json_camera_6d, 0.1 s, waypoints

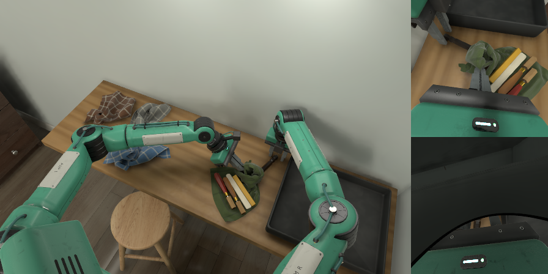R 274 71 1080, 1 60 80, 88 38 -29, 36. L 127 107 1028, 63 63 45, -42 77 -47, 2. Base. Camera 927, 0 -60 -80
{"right": {"position": [0.274, 0.071, 1.080], "rotation": [0.475, -0.706, 0.526, 0.880, 0.377, -0.289], "gripper": 0.036}, "left": {"position": [0.127, 0.107, 1.028], "rotation": [0.648, -0.109, -0.754, -0.422, 0.772, -0.475], "gripper": 0.002}, "base": [0.000, 0.000, 0.000]}

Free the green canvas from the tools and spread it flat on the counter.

{"right": {"position": [0.264, 0.087, 1.068], "rotation": [0.481, -0.712, 0.512, 0.877, 0.382, -0.292], "gripper": 0.036}, "left": {"position": [0.127, 0.107, 1.027], "rotation": [0.649, -0.108, -0.753, -0.422, 0.773, -0.474], "gripper": 0.000}, "base": [0.000, -0.001, 0.000]}
